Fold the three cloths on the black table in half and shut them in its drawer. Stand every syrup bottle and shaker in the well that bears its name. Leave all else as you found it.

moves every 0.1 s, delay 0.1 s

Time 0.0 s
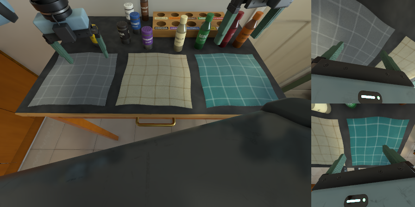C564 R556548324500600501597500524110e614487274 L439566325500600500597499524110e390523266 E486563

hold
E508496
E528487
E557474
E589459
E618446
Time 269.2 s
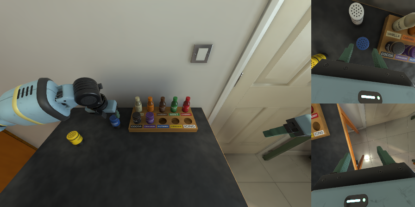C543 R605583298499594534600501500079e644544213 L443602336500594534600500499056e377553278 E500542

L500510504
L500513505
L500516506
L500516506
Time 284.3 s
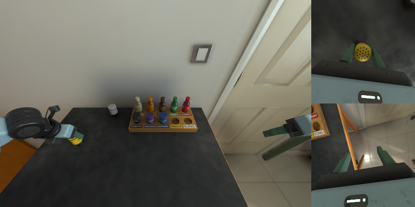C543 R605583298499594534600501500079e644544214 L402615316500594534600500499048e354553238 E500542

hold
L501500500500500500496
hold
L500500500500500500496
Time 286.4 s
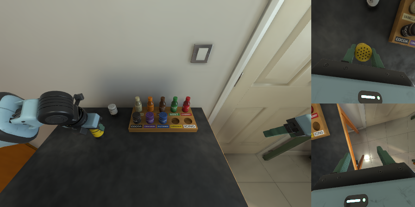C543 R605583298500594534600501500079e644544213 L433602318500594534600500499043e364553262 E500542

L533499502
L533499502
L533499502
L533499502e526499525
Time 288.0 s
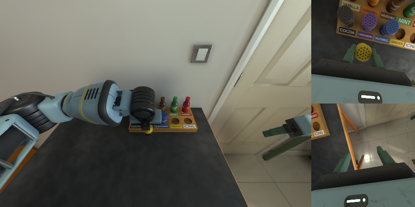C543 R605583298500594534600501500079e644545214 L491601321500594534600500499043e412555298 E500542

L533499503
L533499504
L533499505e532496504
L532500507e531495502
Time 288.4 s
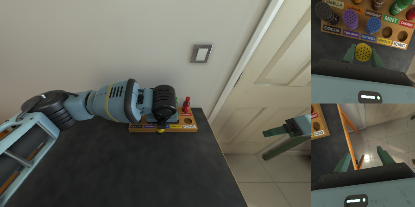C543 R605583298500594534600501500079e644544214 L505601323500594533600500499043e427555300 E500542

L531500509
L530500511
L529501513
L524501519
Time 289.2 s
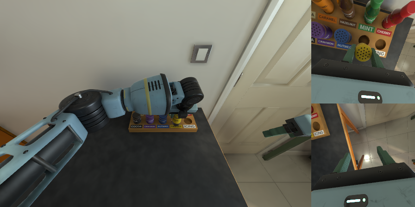C543 R605583298500594534600501500079e644545214 L526603338500594533600500499043e451554299 E500542

L501504516
L501502509
hold
hold
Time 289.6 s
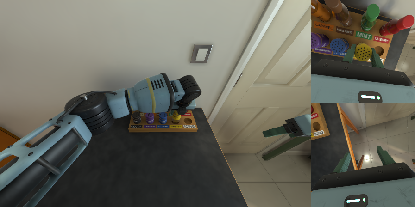C543 R605583298499594534600501500079e644545214 L527605344500594534600500499043e454555298 E500542

hold
L499501499
L499502498
L499504499
L499505500
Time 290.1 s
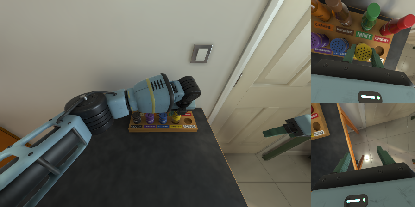C543 R605583298499594534600501500079e644545214 L526605343500594534600500499043e454556298 E500542

L500505500e498499500
L500504499
L500502500
L500502500
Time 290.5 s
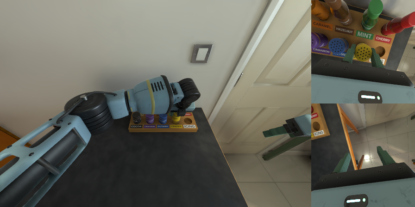C543 R605583298499594534600501500079e644544213 L526607343500594534600500499043e453556298 E500542

L500504500
L500505500
L500504500
L500504500
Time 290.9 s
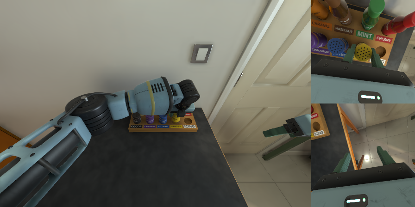C543 R605583298499594534600501500079e644544213 L526609343500594534600500499043e453557298 E500542

L500505500
L500505500
L500504500
L500503500
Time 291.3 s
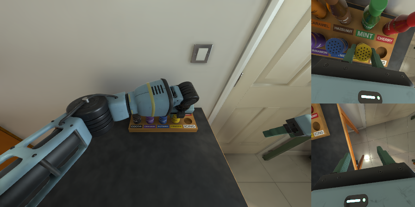C543 R605583298499594534600501500079e644544213 L526611343500594534600500499043e453558298 E500542

L500503499
L500503499
L500503500
L500502501
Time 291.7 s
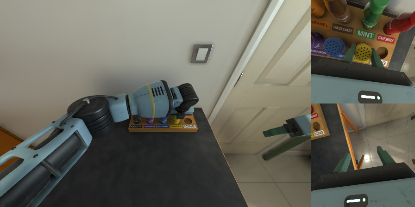C543 R605583298499594534600501500079e644544213 L526612343500594534600500499043e453559298 E500542

L500503500
L500504500
L500500500
hold
hold
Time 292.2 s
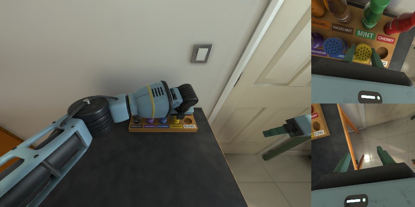C543 R605583298499594534600501500079e644545214 L526612343500594534600500499043e453559298 E500542

hold
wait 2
L500500500500500500510
hold
hold
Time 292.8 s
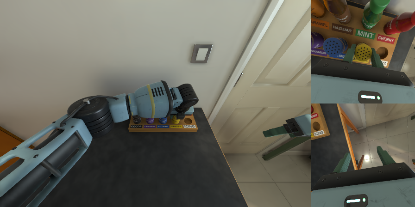C543 R605583298499594534600501500079e644544214 L526612343500594534600500499046e453559298 E500542

hold
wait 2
L500492497
L500483494
L497473491
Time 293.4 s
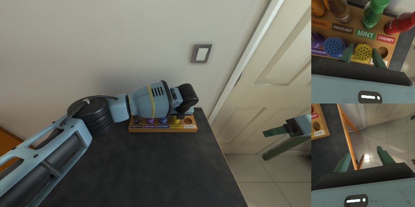C543 R605583298499594534600501500079e644544213 L526611342500594534600500499053e453558298 E500542

L492469489
L480475492
L467486496500500500503e466492505
L459494499e458496504
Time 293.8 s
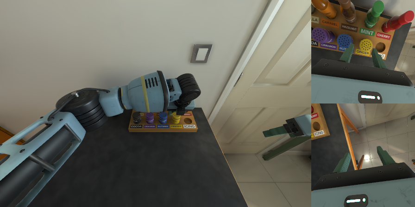C543 R605583298499594534600501500079e644544214 L522600339501594534600500499053e447554300 E500542

L455497501e456499502
L454499501e456501499
L454497501
L455498500
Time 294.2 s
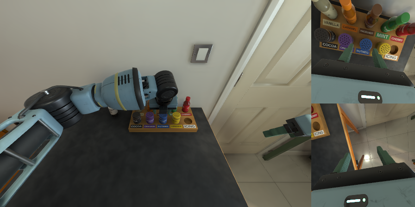C543 R605583298499594534600501500079e644544213 L503598339501594534600499499056e428553301 E500542

L455499501
L455498501
L454498501500499501503e460497488
L454498501e461496486
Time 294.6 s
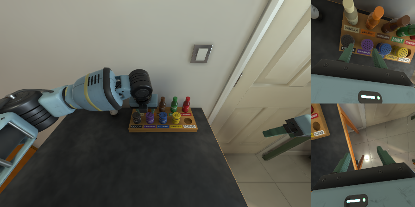C543 R605583298499594534600501500079e644545213 L484597339501594534600499499056e410554297 E500542

L454498501500500500500e462498483
L455497501e463499481
L455499502e466499480
L457501508
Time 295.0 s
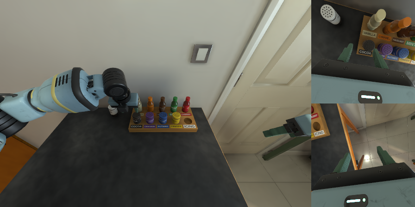C543 R605583298499594535600501500079e644544213 L464596340501594535600500499059e393552290 E500542

L460501515
L463504522
L465505527
L468508528
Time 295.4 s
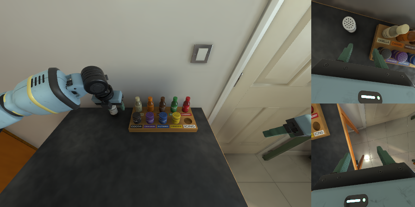C543 R605583298499594534600501500079e644544214 L446596346501594535600500499059e383553283 E500542

L472510526
L481512520
L490512513
L497507506
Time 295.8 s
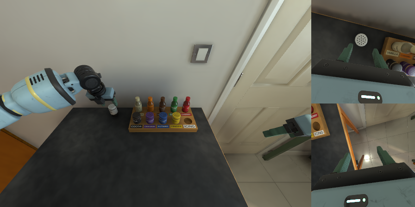C543 R605583298499594534600501500079e644544213 L434601356501594534600500499059e381555282 E500542

hold
hold
L500500499
L500501500e500495501
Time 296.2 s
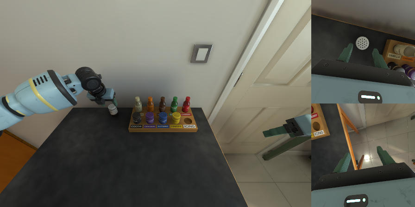C543 R605583298499594534600501500079e644544214 L434602358500594535600500499059e382556282 E500542

L500503501e501497501
L500506503
L500511504
L499514505
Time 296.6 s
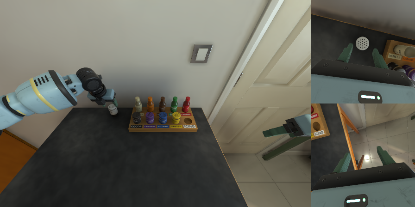C543 R605583298499594534600501500079e644545214 L434604359500594535600500499059e382555282 E500542

L499515506
L499516506
L499515506499500501500
L499515506
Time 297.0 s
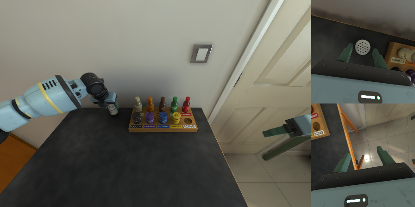C543 R605583298499594534600501500079e644545214 L433610361500594535600500500059e383558283 E500542

L500512505500500500500
L500508503
L500503502
hold
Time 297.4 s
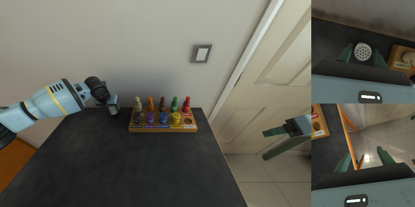C543 R605583298499594534600501500079e644545214 L433615363500594534600500500059e385561284 E500542

hold
hold
L500500500500500500496
hold
L500500500500500500496
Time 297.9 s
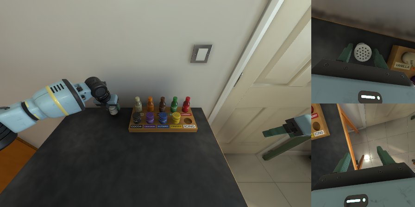C543 R605583298499594534600501500079e644545214 L433616363500594534600500499056e386561284 E500542

hold
L500500500500500500496
hold
L500500500500500500496
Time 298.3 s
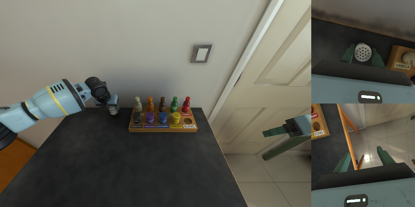C543 R605583298499594534600501500079e644545214 L433616363500594534600500499048e386561284 E500542

hold
L500500500500500500496
hold
L500500500500500500496
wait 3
L500494500
L500486499
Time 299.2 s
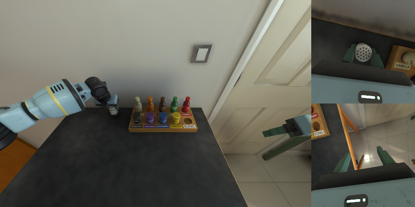C543 R605583298499594534600501500079e644545214 L433616363500594534600500500043e386561284 E500542

L501477499
L503473497
L507477490500501500500e495488498
L511485482e493491496
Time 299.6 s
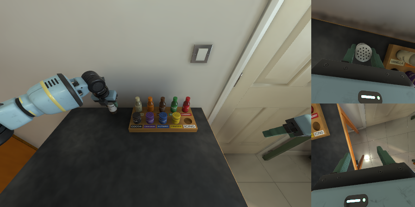C543 R605583298499594534600501500079e644545214 L434607363500594534600500499043e385558284 E500542

L514492475500501500500e493497495
L516495473500502500500e493498495
L517498471
L518498471499501500500
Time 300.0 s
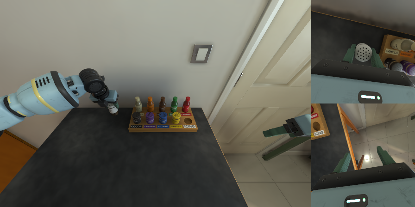C543 R605583298499594534600501500079e644544213 L439602353501594535600500497043e382555282 E500542

L518498471499502499500
L518498471500502499500
L518498471500502500500
L519498473500502500500
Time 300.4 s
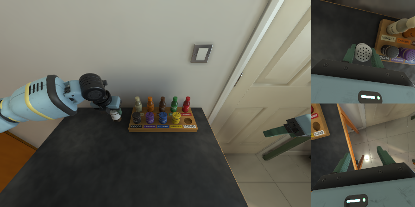C543 R605583298499594534600501500079e644544213 L447601340502594534600500495043e380555281 E500542

L522498477500503500500e506498505
L526498481500504500500e511497509
L530499486499505500500
L532501489499506500500
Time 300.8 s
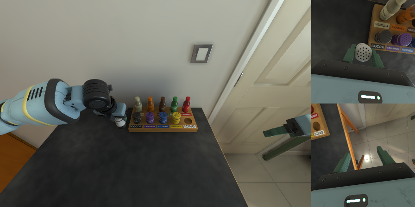C543 R605583298500594534600501500079e644544213 L456601330503594535600500490043e383555283 E500542

L533500492500507500500
L534500493500507500500
L534500495500507500500
L534500497500508500500e526498514
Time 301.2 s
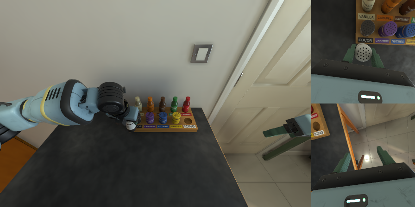C543 R605583298500594534600501500079e644544214 L471601326506594533598500481043e392556289 E500542

L534500499500508499500e525497512
L535499500500508499500
L535499500500508500500
L535500499500508500500
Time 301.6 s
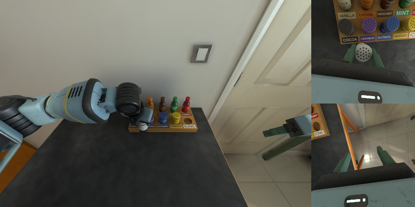C543 R605583298500594534600501500079e644545214 L486601325511594532595500469043e404556295 E500542

L535500500501508500500
L534500500501508500500
L534500500500509500500
L535500500500509499500e529497506
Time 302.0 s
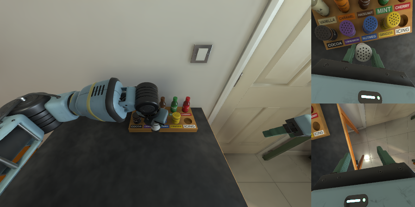C543 R605583298500594534600501500079e644544214 L501601325514594531591501458043e417556299 E500542

L535499500500508499500
L534499499500508500500
L534499500500508500500
L534500501500508500500
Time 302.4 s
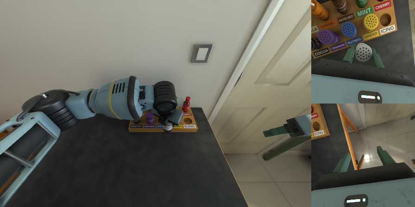C543 R605583298500594534600501500079e644544213 L516601325518594529585500447043e429555300 E500542

L534500503500506499500
L534500506500503499500
L533501509501502500500
L531501510501502500500e533495495
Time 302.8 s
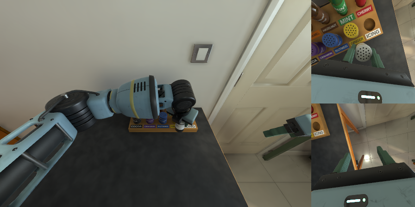C543 R605583298500594534600501500079e644544213 L530601326521594527580499440043e443555300 E500542

L527501514
L522502519500501500500
L515506525
L509506528
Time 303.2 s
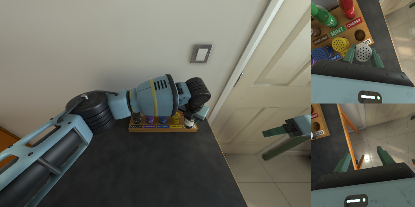C543 R605583298500594534600501500079e644545214 L542602332521594526579500438043e457555298 E500542

L503506524
L501504517
L500502509
hold
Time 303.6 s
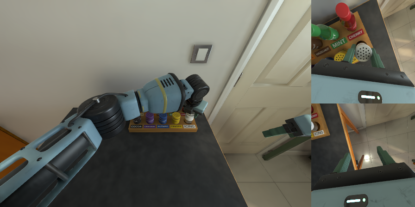C543 R605583298500594534600501500079e644545214 L545605342521594526578500438043e463556295 E500542

hold
L499500500
hold
hold
L500501500
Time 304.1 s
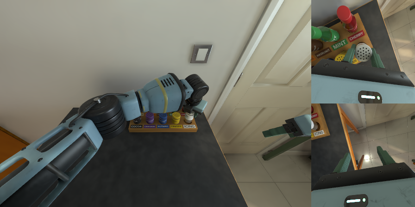C543 R605583298499594534600501500079e644545214 L545605343521594527578500438043e463556295 E500542

L501503500
L501504500
L501504500
L500504500
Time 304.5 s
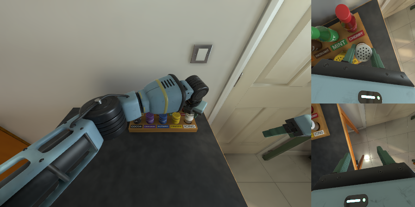C543 R605583298499594534600501500079e644545214 L545606343521594527578500438043e464556295 E500542

L500504500
L500503500
L500503500
L500504500
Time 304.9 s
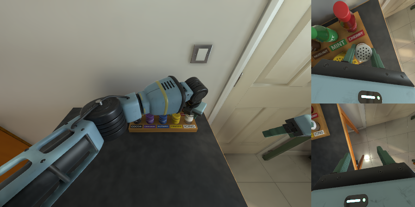C543 R605583298499594534600501500079e644545214 L545608343521594527578500438043e464557295 E500542

L500504500
L500504500
L500504500
L500505500
